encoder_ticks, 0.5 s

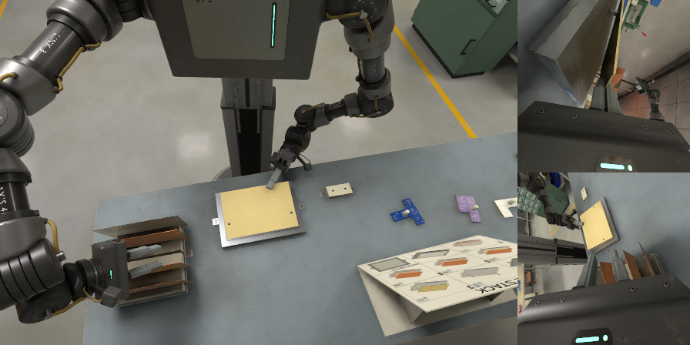R joints 89 20 -121 54 -61 67 46, 557 -172 1073, -46 61 -65, 85 8 -52, 26. L joints -8 30 -88 98 61 8 114, 267 90 878, 87 -46 -16, 20 5 98, 2. Torso joints 905. Base. Camera 711 63 1717, -51 -1 -86, -3 100 0
3064,2278,676,2663,1350,2808,2576,26,1958,2386,1052,3159,2745,2137,3344,2,905,0,0,2048

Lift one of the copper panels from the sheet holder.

3054,2282,533,2523,1514,2837,2404,26,1957,2385,1052,3156,2744,2136,3345,0,905,0,0,2048
